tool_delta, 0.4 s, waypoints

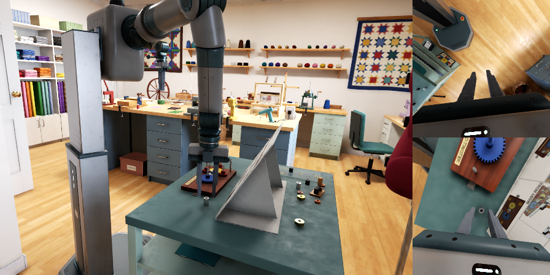R 17 392 813, -1 100 0, 100 1 -7, 38. L -288 103 1713, 0 100 0, -46 0 89, 31. Base. Camera 442, 1 24 97, 100 -4 0

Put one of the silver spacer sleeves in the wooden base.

R500501526500499499500 L500500500 B500500500
